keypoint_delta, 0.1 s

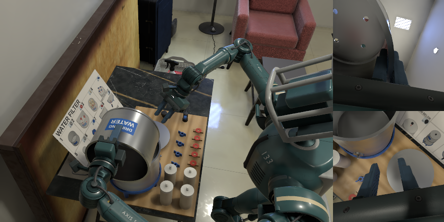R 5 842 861, -53 81 -23, -63 -21 74, 34. L -119 647 599, 19 -1 98, 0 -100 -1, 7. Base. Camera 1836, 2 69 73, 100 -3 0

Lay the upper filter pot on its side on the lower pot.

R519522484522519527502503495 L509497543501505500501491500 B500500500
